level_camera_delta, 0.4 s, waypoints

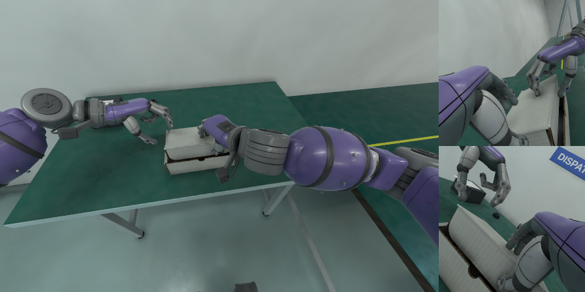R -29 355 308, -23 91 34, -51 -41 76, 43, tips 16 18 124, 24 76 126, 6 75 125, -10 42 60. L -162 320 320, 51 86 3, -66 41 -63, 47, tips 15 -10 124, 24 -72 125, 6 -72 125, -10 -40 66. Base. Camera 457, 0 77 64, 100 0 0

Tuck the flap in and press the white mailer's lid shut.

R502510497499500499504t500497500i500502500m500502500r500500500 L472484501512464502488t500491500i500506500m500506500r500500500 B500500500
